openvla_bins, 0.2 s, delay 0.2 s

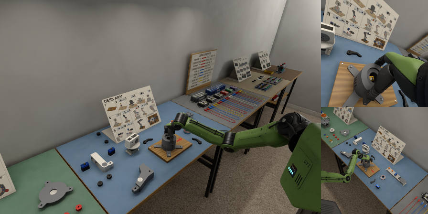R 54 196 1228, -6 88 47, -27 -47 84, 96, tips 15 -11 124, 23 104 125, 6 104 125, -10 41 65. Base. Camera 826, 6 -88 -46

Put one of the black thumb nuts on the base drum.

128 120 124 128 130 129 255 128 128 128 128 128 128 128 129 128 128 128 128 128 128 128
